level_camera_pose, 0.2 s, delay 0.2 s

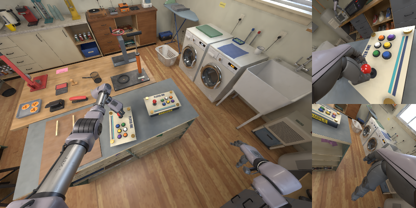R 459 661 81, 0 100 0, 20 0 98, 96, tips 15 -12 123, 26 105 124, 5 106 125, -16 106 122, -40 102 103. L -297 748 389, -1 100 0, -92 -1 40, 26, tips 15 -26 124, 22 -69 125, 5 -66 125, -12 -43 56, -28 -40 51. Base. Head 11 57. Camera 855, 0 84 54, 100 0 0
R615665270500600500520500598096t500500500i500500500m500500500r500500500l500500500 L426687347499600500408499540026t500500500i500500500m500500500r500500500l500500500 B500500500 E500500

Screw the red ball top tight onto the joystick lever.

L426687347499600500404499529029t500501500i500499500m500499500l500500501 E499500
